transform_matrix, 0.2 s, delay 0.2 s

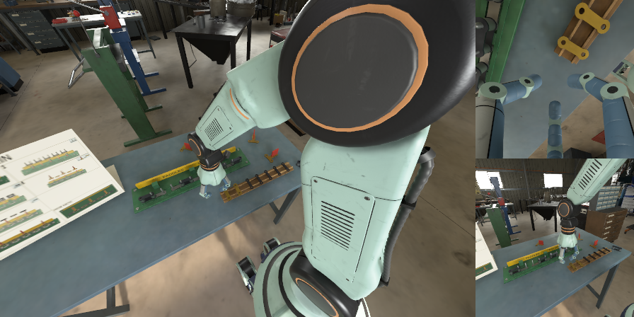R 332 121 94, -1 5 -100, -100 3 1, 38, tips 0 -27 147, 24 13 146, -23 14 146. Base. Head -28 52. Camera 35 174 643, 55 -29 -79, -47 -88 0
matrix: -0.028 -1.000 -0.008 0.332 -0.998 0.028 0.049 0.121 -0.049 0.009 -0.999 0.094; gripper: 0.038; thumb: 0.000 -0.027 0.147; index: 0.024 0.013 0.146; middle: -0.023 0.014 0.146
base: 0.000 0.000 0.000
head: -0.490 0.906

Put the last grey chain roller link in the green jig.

matrix: -0.028 -1.000 -0.013 0.335 -0.998 0.028 0.049 0.121 -0.049 0.015 -0.999 0.092; gripper: 0.039; index: 0.023 0.013 0.146
base: 0.003 0.000 0.000
